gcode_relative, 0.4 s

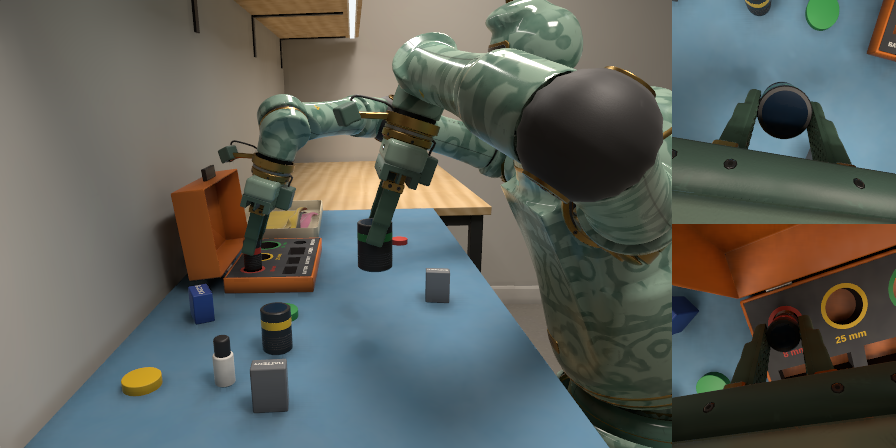R 694 66 852, 31 0 -95, -2 -100 -1, 29. L 482 227 918, 32 3 -95, 7 -100 -1, 45. Base. Camera 467 864 1087, 10 -96 -24, -99 -10 -3

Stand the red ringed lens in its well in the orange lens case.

T1 G91 G1 X0.4 Y0.1 Z-11.0 A0.0 B0.0 C0.0 S14.6
T2 G91 G1 X0.0 Y0.0 Z0.0 A0.0 B0.0 C0.0 S30.1
